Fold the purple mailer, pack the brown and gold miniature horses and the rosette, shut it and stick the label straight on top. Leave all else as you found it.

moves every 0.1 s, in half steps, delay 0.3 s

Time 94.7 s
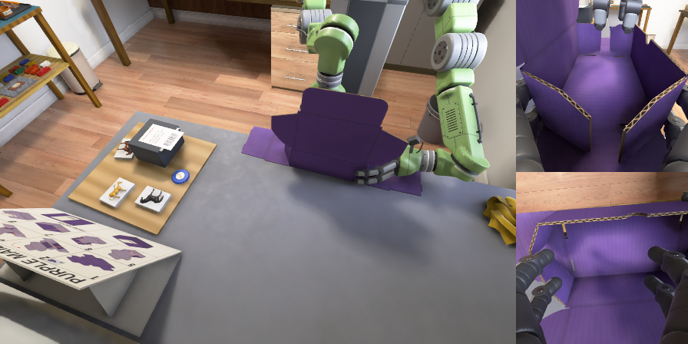C554 R539635386502600491591495460099t518441647i518556646m482556646r482445646e542601463 L571653371407522530531500595126t518575642i518425645m482426645r482576644e633602420

R422504518511568457500t500508500i500488500m500487500r500512500
R428510517514564458500t500509500i500495500m500495500r500505500
R437520514516562459500t500509500i500495500m500495500r500505500 Lr500453507
R445528513520560458500t500509500 Li500510504
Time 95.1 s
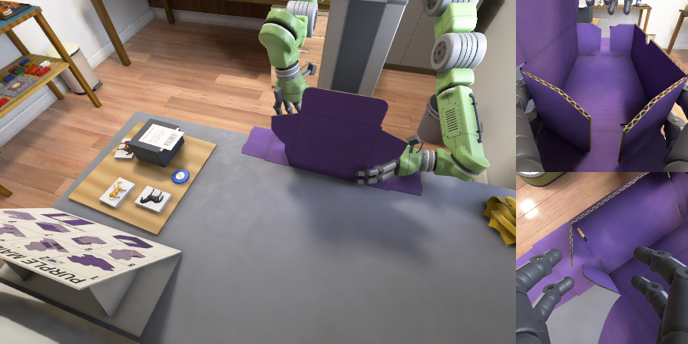C554 R523633390526596489557475422074t518450647i518540646m482540646r482460646e531596466 L571653371407522530531500595126t518575642i518425645m482426645r482576644e634602420

R454536514524556457500t500501500i500498500m500498500r500502500
R461542515524552457500t500510499i500483497m500483497r500517497
R464546513526552456500t500520495i500469491m500469491r500531491
R470544512525548461500t500501500i500503501m500503501r500497501
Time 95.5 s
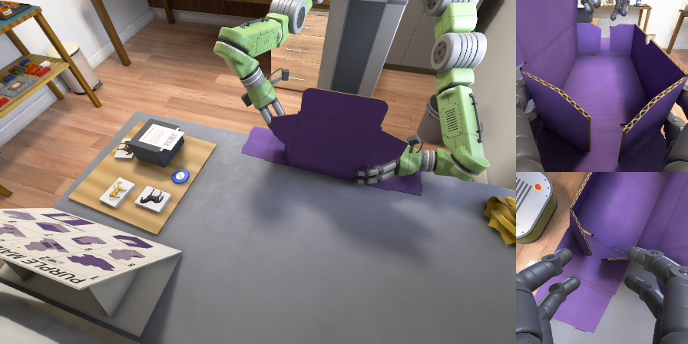C554 R511637392549586484509477403057t518462647i518534646m482534646r482466647e521593468 L571653371407522530531500595126t518575642i518424645m482426645r482576644e634602420

R482528508516530476500t500499501i500510503m500510503r500490503
R495510506506512492500t500494502i500517504m500517504r500483504
R501500502t500498501i500508501m500508501r500492501
Lr501452507
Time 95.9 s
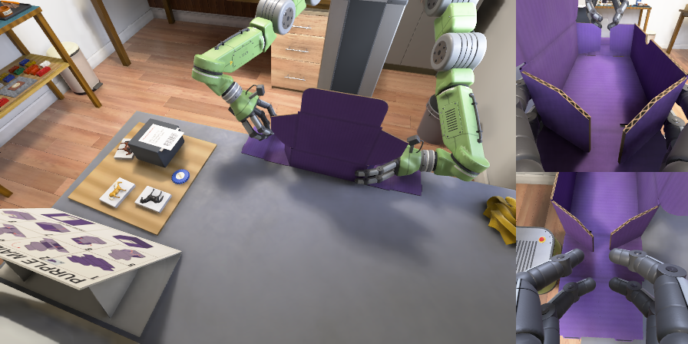C554 R504646395567571479470499404034t518470645i518521645m482521644r482479645e512592467 L571653371407522530531500595126t518575642i518424645m482426645r482576644e634602420

R504502499
R521522493 Lr501452507
R538540486500502500500t500503500i500497500m500497500r500503500 Li501510504r501452507
R549536482t500504499i500496499m500496499r500505499 Lt499491503m501540507r501452507
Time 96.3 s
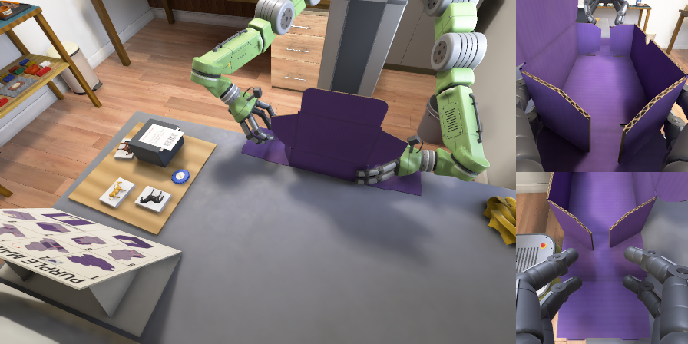C554 R504647395567571478468500405049t518467647i518532647m482532647r482468647e511593468 L571653371407522530531500595126t518575642i518424645m482426645r482576644e634602420

R551520482t500512497i500484496m500484496r500516496 Lr501452507
R549506482t500501500i500499500m500499500r500501500 Lm501540507r501452507
R545500484t500504499i500495499m500495499r500505499 Li501511504m501541507r501452507
R538500488t501497502i500506502m500505502r500495502 Li501511504m501541507
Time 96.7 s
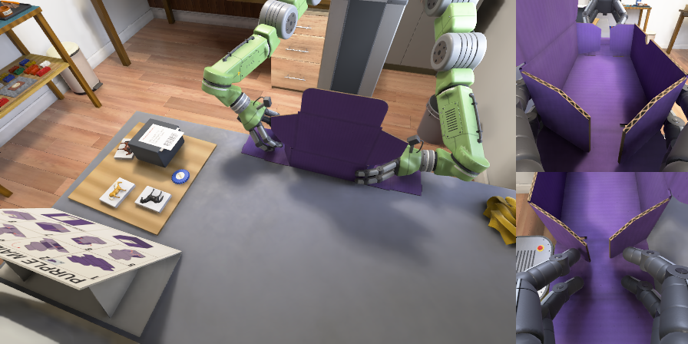C554 R512653392567571477467501405043t518470646i518529646m482529646r482471646e514596468 L571653371407522530531500595126t518575642i518424645m482425645r482576644e634602420

Rt501493502i500508502m500506501r500494501 Li501511504m501541507
R499500503t501485502i500516502m500512501r500488501 Li501511504m501541507
R474498510t501476501i500525502m500515500r500485500 Li501511504m501541507
R457498518t501477500i500526500m500516500r500484500 Li501511504m501541507
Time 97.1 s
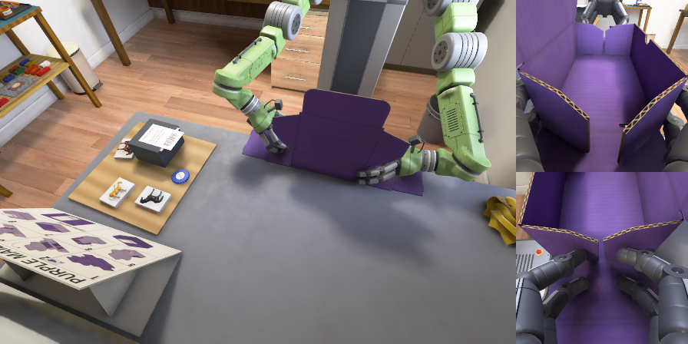C554 R518653389567571477468500405032t518476645i518524645m482526646r482475646e518597468 L572653371407522530531500595126t518575642i518423644m482425644r482575645e634602420

R452498519t500491500i500511500 Li501510504m501541507
R468498512t499500500i500501499 Li501510504m501541507
R487498504t500503500i500496500 Li501510504m501541507
Rt500502500 Li501510504m501541507r501452506
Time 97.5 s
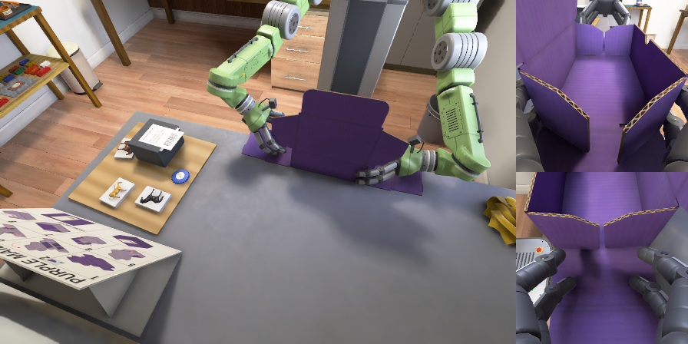C554 R513653391567571477467500405082t519451646i518549647m482542646r482458647e516597468 L571653371407522530531500595126t518575642i518423644m482425644r482575645e634602420

Li501510504m501541507
Lm501541507
Lm501541507r501452506
hold
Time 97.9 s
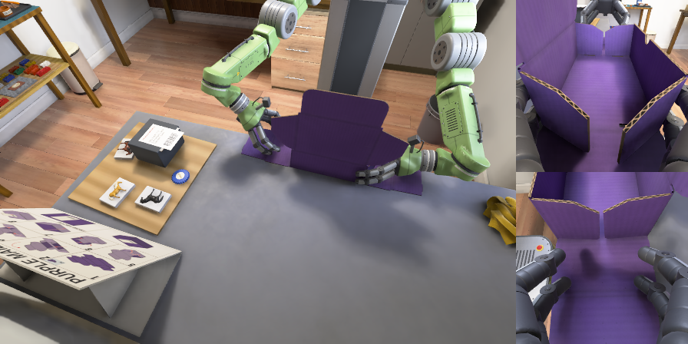C554 R510653392567571477467500405078t518453647i518547647m482546646r482454647e514596467 L571653371407522530531500595126t518575642i518423644m482425644r482575645e634602420

R500500500 Lt500492502
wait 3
R464484526475514508500
R428468552452528515500
R413460571441536519500
R417466570441538519500 Lr501451506
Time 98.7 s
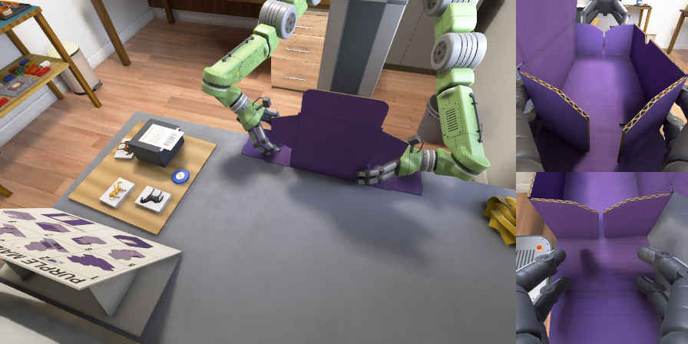C554 R510653392567571477467500405077t518454647i518546647m482546646r482454647e514596467 L571653371407522530531500595126t518575642i518423644m482425644r482575645e634602420

R425490570443542512500
R433518567445542505500
R446546563451542499500
R460564552459538496500
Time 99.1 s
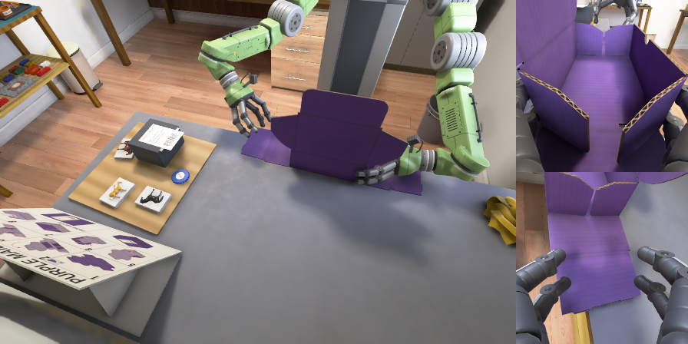C554 R493646403549562438449462422077t518454647i518546647m482546646r482454647e523605490 L571653371407522530531500595126t518574642i518423644m482424644r482575645e634602420

R477572533472526496500 Lm501542507r501451506
R491566511487512498500 Lm501542507r501451506
R501546491494506502500 Lm501542507r501451506
R509524474495508504500 Lm501542507r501451506
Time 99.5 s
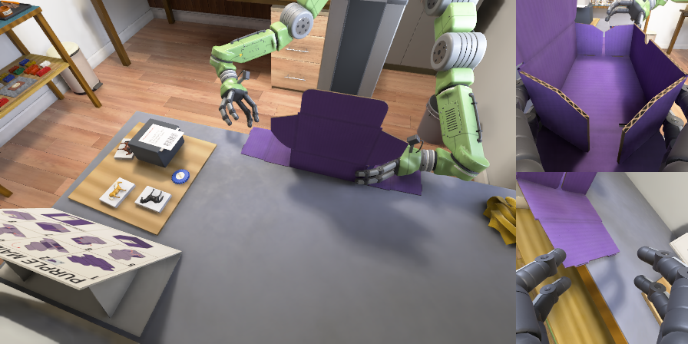C554 R481653415526535410432441457077t518454647i518546647m482546646r482454646e533614502 L571653371407522530531500595126t518574642i518423644m482424644r482575645e634602420

R511508463493510504500 Li501510503m501542507r501451506
R512496458493508504500 Lm501542507r501451506
R509480468495504497500 Lm501542507r501451506
R504466480497498490500 Lm501542507r501451506
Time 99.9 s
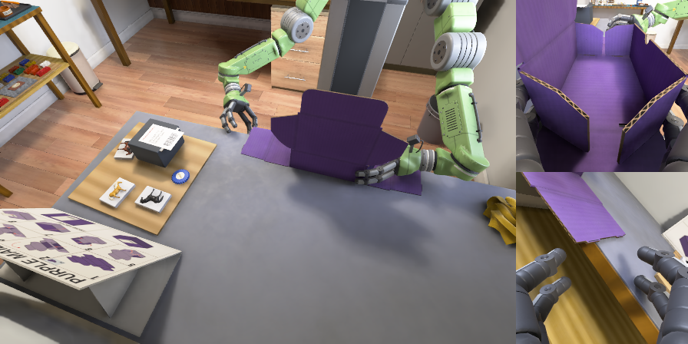C554 R481663414520528406430437467077t518454647i518546647m482546646r482454646e533617502 L571653371407522530531500595126t518574642i518423644m482424644r482575645e634602420

R503456489499494484500 Lm501542507r501451506
R503452491500490481500 Li501508504m501542507r501451506
R507450489504486478500 Li501508504m501542507r501451506
R512448484505480477500 Li501509504m501542507r501451506
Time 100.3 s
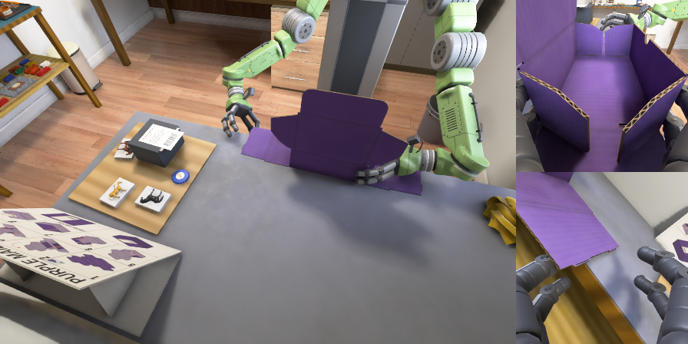C554 R482660407518524405428438471077t518454647i518546647m482546646r482454646e534617502 L571653371407522530531500595126t518574642i518424644m482424644r482575645e634602420

R519450479509476476500t500501500 Li501510504m501542507r501451506
R522450478513474475500 Li501510504m501542507r501451506
R530456476521474473500 Li501510504m501542507r501451506
R536462474531478471500e468480466 Li501510504m501542507r501451506e500500500
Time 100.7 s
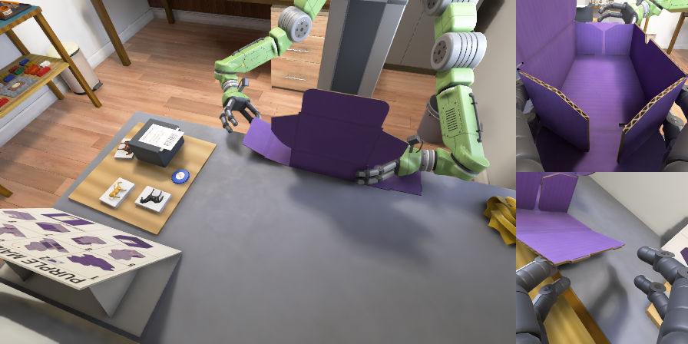C554 R484650404530523408422450462077t518453647i518546647m482546646r482453646e530615499 L571653371407522530531500595126t518574642i518422644m482424644r482575645e634602420

R542468474541482470500e474478464 Li501510504m501542507r501451506
R544472474547484470500 Lm501542507r501451506e500510500
R545480475551490469500 Lm501542507r501451506
R543486478554496471500 Lm501542507r501451506
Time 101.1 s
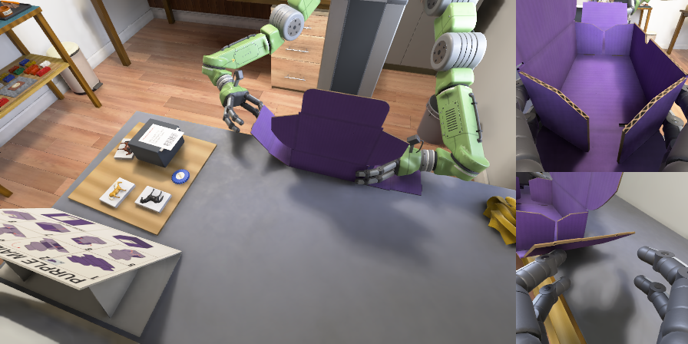C554 R491641399551528418423472443076t518454647i518546647m482546646r482454646e522610493 L571653371407522530531500595126t518574642i518423644m482424644r482575645e634602420

R542492480554500471500 Lm501542507r501450506
R540494481552504471500t500502500i500497500m500497500r500503500 Li501509503m501542507r501450506
R539498485552508471500t500505500i500495500m500495500r500505500 Li501509503m501542507r501450506
R541496489552512473500t500504500i500495500r500505500 Li501509503m501542507r501450506
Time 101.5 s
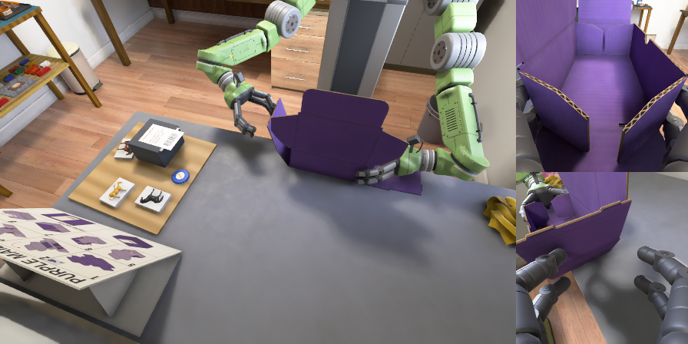C554 R500637395564542436426512434076t518454647i518546647m482546646r482454646e518604485 L571653371407522530530500595126t518574642i518423644m482424644r482575645e634602420

R541498491552514473500t500505500i500492500m500491500r500508500 Li501509503m501542507r501450506
R542498493552518471500t500511499i500483498m500483498r500517498 L500508506500502500500i501508503m501542507r501450506
R542500495549518470500t500499500i500501500m500501500r500499500 Lm501542507r501450506
R545504496547518470500t500495501 Li501508504m501542507r501450506
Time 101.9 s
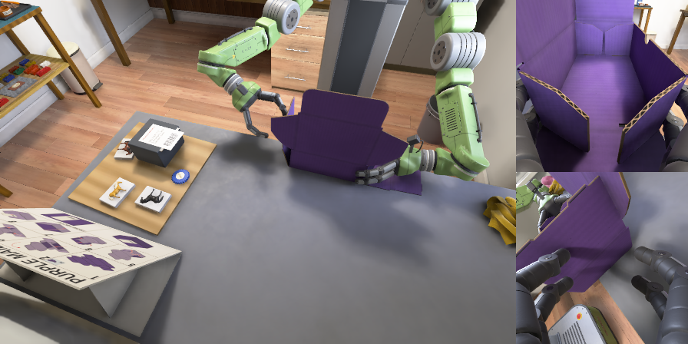C554 R509636392571550450429549449068t518459646i518542647m482542646r482458646e517597479 L571653371407522530531500595126t518574642i518423644m482424644r482575645e634602420

R546506498543518476500t500491501i500508501r500492501 Li501508504m501542507r501450506
R544510501537516484500 L500508506i501509504m501542507r501450506
R544514505525512499500t500499500i500501500r500494501 Li501510504m501542507r501450506
R540518508514508510500t500501500r500493501 Li501510504m501542507r501450506
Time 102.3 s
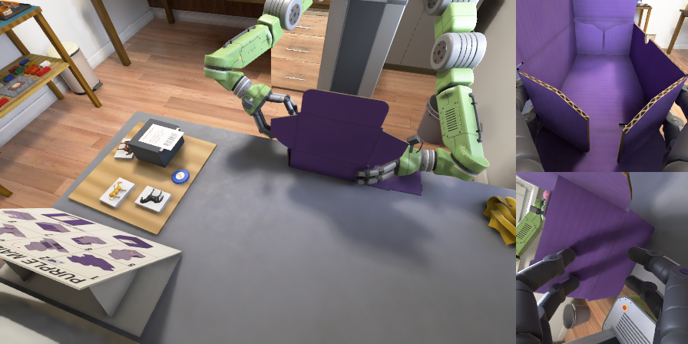C554 R517636391576551459439577481060t518462646i518538647m482538646r482464646e518593476 L571653371407522530531500595126t518574642i518423643m482424644r482575645e634602420

R527512506t500502500r500493501 Li501509504m501542507r501450506
R511506503 Li501510504m501543507r501450506
Li501510504m501543507r501450506
R503502501 Li501510504m501543507r501450506
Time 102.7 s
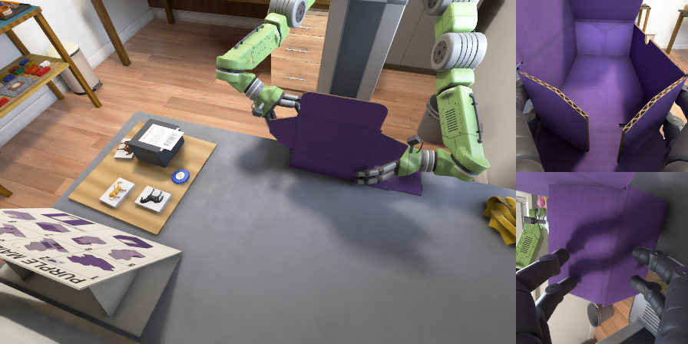C554 R526639392574556463441581502067t518458647i518541647m482541646r482460646e523593478 L571653371407522531531500595126t518574642i518422644m482424644r482575645e634602419

Li501510504m501543507r501450506
Rr500501500 Lt500496502i501507503m501532507r501463507
Lt500498501i500502501m500511504r500488504
R500502500501500502500r500502500 Lt500501500i500499500m500500501r500500501
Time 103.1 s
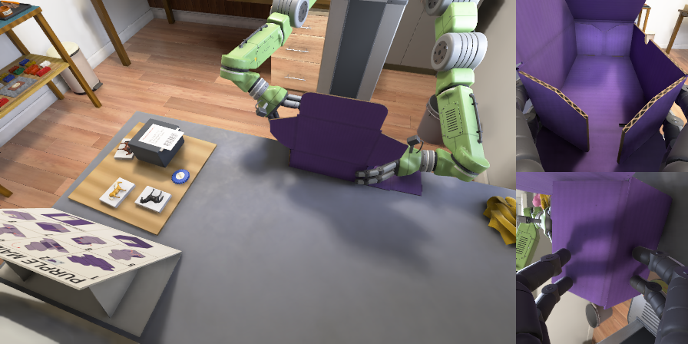C554 R527640392574557463440580503066t518459647i518541647m482541646r482456647e524593479 L571653371407522531532500595126t518574642i518422644m482424644r482575645e633602419

Li500499499m500499500r500501500
Rr500503500 Lt500502500i500499499m500500501r500501501
Rr500504500 L499502504t500502500i500499499m500500501r500501500
Rr500505500 Lt500506499i500495497m500498499r500503499
